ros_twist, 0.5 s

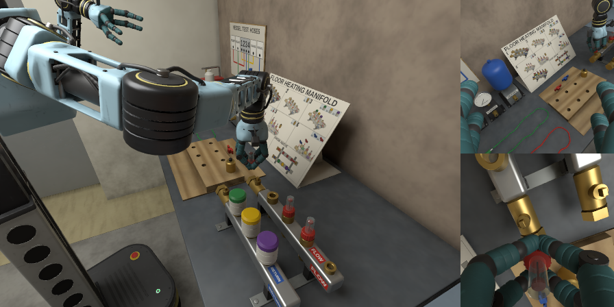R 438 -398 128, 0 1 -100, -75 66 1, 0, tips 19 -4 129, 19 6 130, -19 6 130, -19 -4 131. L 398 155 449, 54 -72 -43, -84 -49 -24, 112, tips 19 66 131, 19 -66 131, -19 -66 131, -19 66 131. Base. Camera 24 -773 514, 56 63 -54, 73 -68 -4

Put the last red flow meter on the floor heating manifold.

right_twist: {linear: {x: -0.053, y: -0.174, z: 0.000}, angular: {x: 0.02, y: -0.01, z: 0.73}}
right_gripper: {position: 0.000}
right_thumb: {thumb_x: 0.000, thumb_y: 0.000, thumb_z: 0.000}
right_index: {index_x: 0.000, index_y: 0.000, index_z: 0.000}
right_middle: {middle_x: 0.000, middle_y: 0.000, middle_z: 0.000}
right_ring: {ring_x: 0.000, ring_y: 0.000, ring_z: 0.000}
left_twist: {linear: {x: 0.000, y: 0.000, z: 0.000}, angular: {x: 0.00, y: 0.00, z: 0.00}}
left_gripper: {position: 0.112}
left_thumb: {thumb_x: 0.000, thumb_y: 0.000, thumb_z: 0.000}
left_index: {index_x: 0.000, index_y: 0.000, index_z: 0.000}
left_middle: {middle_x: 0.000, middle_y: 0.000, middle_z: 0.000}
left_ring: {ring_x: 0.000, ring_y: 0.000, ring_z: 0.000}
cmd_vel: {linear: {x: 0.000, y: 0.000}, angular: {z: 0.000}}
